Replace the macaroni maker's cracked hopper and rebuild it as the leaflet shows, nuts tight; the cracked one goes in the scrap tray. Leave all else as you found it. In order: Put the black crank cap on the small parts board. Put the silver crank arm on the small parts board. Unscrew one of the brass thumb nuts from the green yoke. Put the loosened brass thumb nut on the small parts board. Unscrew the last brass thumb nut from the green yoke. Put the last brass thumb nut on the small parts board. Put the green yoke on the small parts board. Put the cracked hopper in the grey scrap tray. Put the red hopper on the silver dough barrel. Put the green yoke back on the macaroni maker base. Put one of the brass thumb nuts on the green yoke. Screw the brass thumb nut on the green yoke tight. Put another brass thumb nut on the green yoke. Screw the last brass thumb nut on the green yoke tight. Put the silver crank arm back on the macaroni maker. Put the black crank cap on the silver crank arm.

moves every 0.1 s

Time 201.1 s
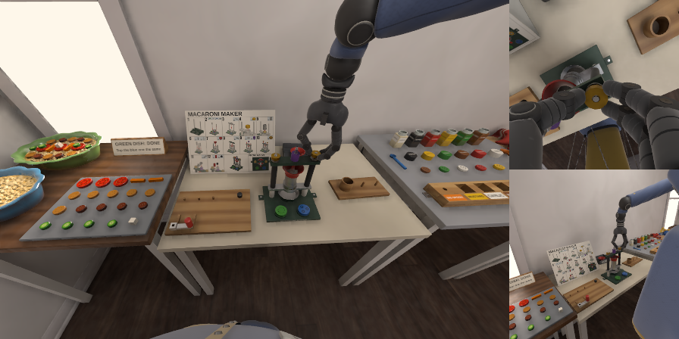C542 R553586369500600500584500445020t500478676i515520677m485521677e633463302 E508542

R500499500500550500500e507510504
R500499500500550501500
R500499500500550501500e507510504
R500499500500550500500
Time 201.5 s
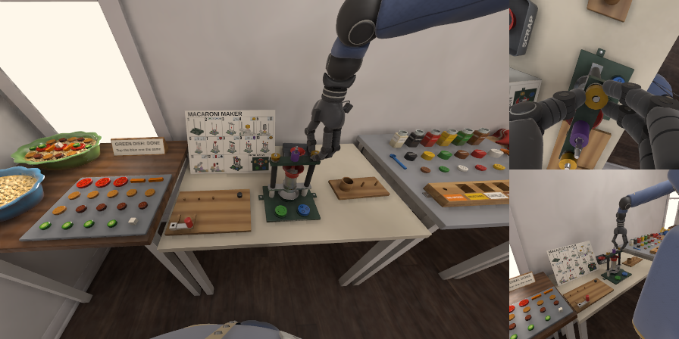C542 R553586369499600500524500403020t500478676i515520677m485521677e636467303 E508542

R500499499500550500500
R500499499500550500500e506510504
R500499499499549500500
R500499499499549500500e504508503
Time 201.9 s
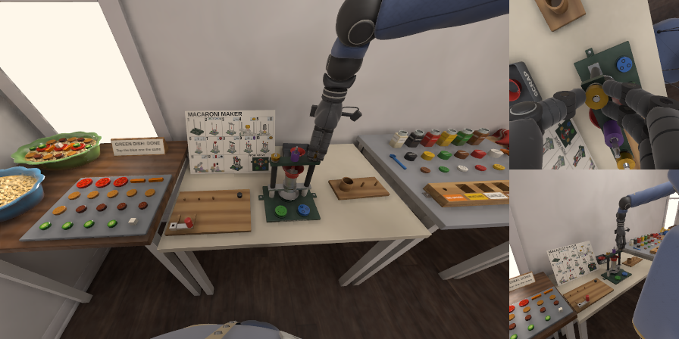C542 R553586369500600500453499412019t500479676i515520677m485521678e638471305 E508542

R500499499500549500500t500508497i500495498m500494498
R499498499500534500500t500503499i500498499m500497499
R499498499500512500500t500499500i500501500m500501500
R498496499500486499500t500498500i500502500m500502500e498495498
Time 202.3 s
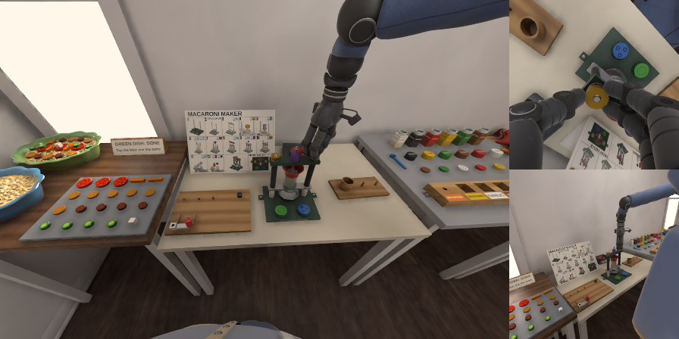C542 R553585369500600500425500434022t500478676i515522677m485523678e639473305 E508542

R498495499500465499500t500496500i500502500m500502500e496492497
R498495500500455500500i500503500m500503500e497493496
R498497500500451500500t500498500e497494496
R498498499501450500500m500501500
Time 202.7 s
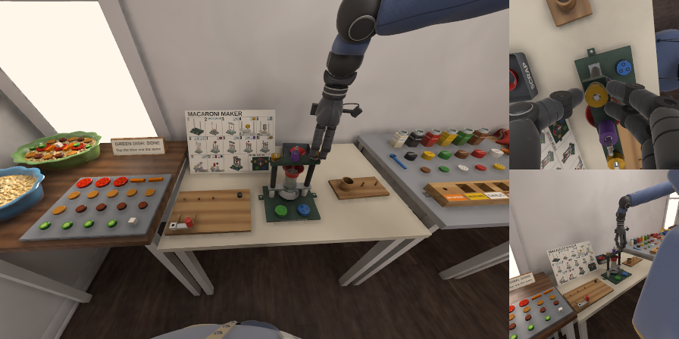C542 R553584369500600500482500402028t500474676i515525677m485526678e637469304 E508542

R497499499501450500500t500498500e497494497
R497499499501451499500m500501500
R498499499500451499500i500501501e495492497
R498499498500450500500t500499500
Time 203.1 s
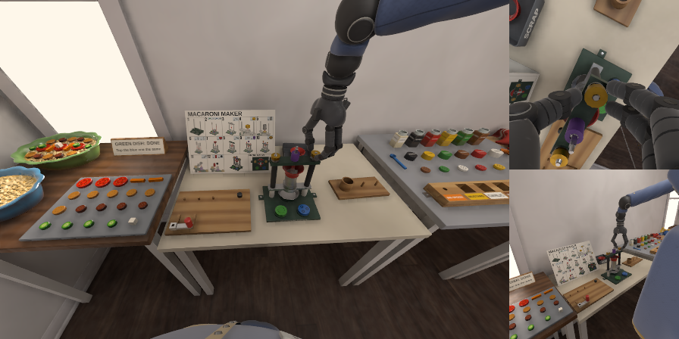C542 R553584369500600500553500415031t500473676i515526678m485526678e635466302 E508542

R498498498500450500500i500501501e497493496
R499499498501450500500i500501500
R498498499501450500500e496492495
R498499498501451499500
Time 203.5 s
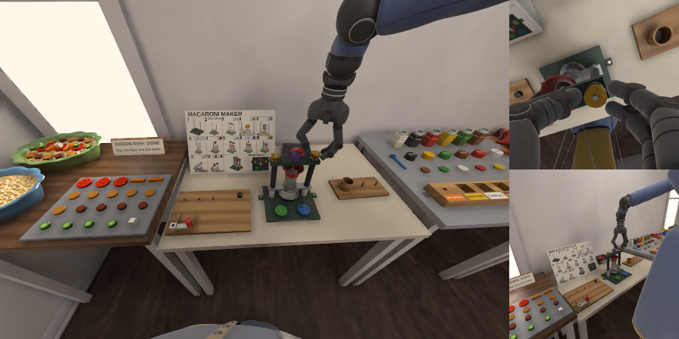C542 R553584369500600500596500473032t500472676i515527678m485527678e632462300 E508542

R498498498500451499500
R499499498500450500500e496493496
R500500498500450500500
R499501498500450500500t500503500i500497500m500497500
